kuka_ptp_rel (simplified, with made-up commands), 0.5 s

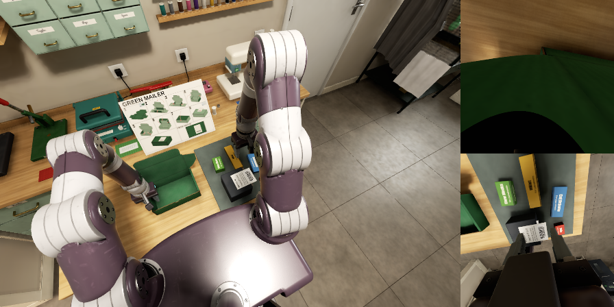R joints 14 32 -1 130 0 20 -13, 366 -263 213, -2 0 -100, 0 -100 0, 53. L joints -1 52 27 96 -3 6 5, 406 182 31, -1 1 -100, 1 -100 -1, 32. Torso joints 786. Base. Camera 7 -30 868, 48 -23 -85, -43 -90 0

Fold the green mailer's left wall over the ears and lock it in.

R: PTP_REL {A1 -2.32, A2 19.66, A3 0.52, A4 -20.84, A5 0.43, A6 0.22, A7 1.90}
R: GRIP(68.1)
L: PTP_REL {A1 0.30, A2 -8.49, A3 -0.94, A4 5.95, A5 1.92, A6 3.03, A7 -2.21}
